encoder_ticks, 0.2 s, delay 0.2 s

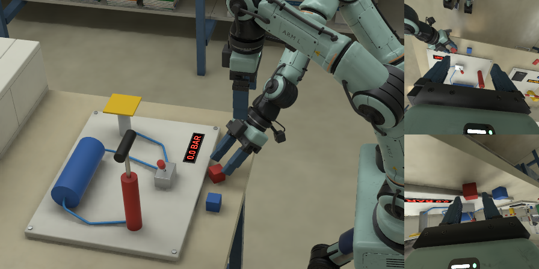R joints 1 24 35 127 -118 22 89, 361 62 46, 53 45 -72, -65 76 0, 47. L joints -23 3 6 71 -23 107 21, 293 173 333, 0 0 -100, 0 100 0, 94. Torso joints 273. Camera 123 1263 1144, 18 -75 -64, -98 -22 -1
2055,2320,2446,3495,706,2296,3059,47,1781,2085,2116,2851,1785,3265,2289,94,273

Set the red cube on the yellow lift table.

2055,2372,2446,3467,670,2319,3070,47,1781,2085,2116,2851,1785,3265,2289,94,273
